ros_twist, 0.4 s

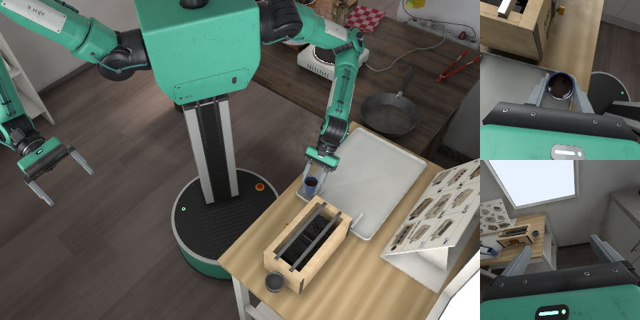R 392 -436 427, 78 49 -40, 53 -85 -1, 110. L 359 264 62, 37 -49 -79, -80 -60 0, 47. Base. Camera 1096 -146 1242, -61 13 -78, 29 96 -6

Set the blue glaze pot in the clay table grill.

right_twist: {linear: {x: -0.001, y: 0.000, z: 0.000}, angular: {x: 0.00, y: 0.00, z: 0.00}}
right_gripper: {position: 0.110}
left_twist: {linear: {x: 0.021, y: -0.118, z: 0.125}, angular: {x: 0.00, y: 0.00, z: -0.04}}
left_gripper: {position: 0.037}
cmd_vel: {linear: {x: 0.000, y: 0.000}, angular: {z: 0.000}}
